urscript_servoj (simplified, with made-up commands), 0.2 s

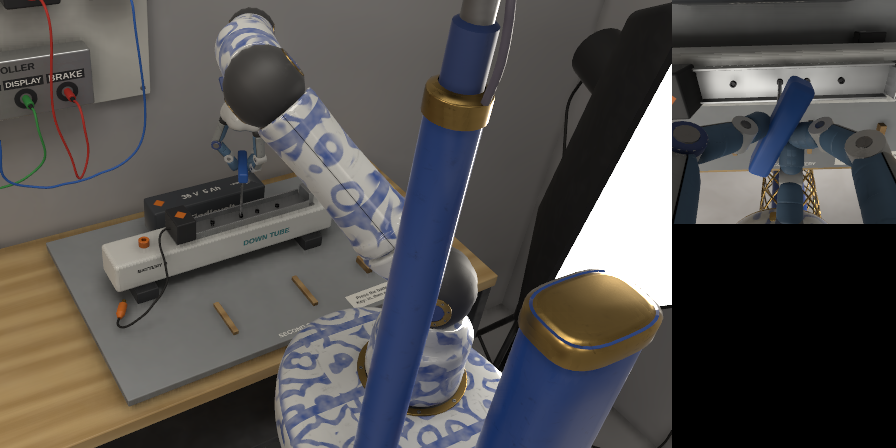R joints -52 45 -70 95 44 71 91, 534 46 1043, 1 -1 -100, -48 -88 1, 9, tips 0 -18 145, 6 8 142, -3 8 141. Torso joints 581. Base. Camera -475 548 1797, 65 -46 -61, -50 -86 11
servoj([-0.9055, 0.7894, -1.2237, 1.6662, 0.7702, 1.2428, 1.5868])
rq_move(239)
set_thumb([0.000, -0.018, 0.145])
set_index([0.006, 0.008, 0.142])
set_middle([-0.003, 0.008, 0.141])
set_torso([0.581])
set_base([0.000, 0.000, 0.0000])

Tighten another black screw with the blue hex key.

servoj([-0.9203, 0.8177, -1.2594, 1.6649, 0.8006, 1.2660, 1.7779])
rq_move(190)
set_thumb([0.000, 0.018, 0.119])
set_index([-0.026, -0.015, 0.105])
set_middle([0.026, -0.015, 0.107])
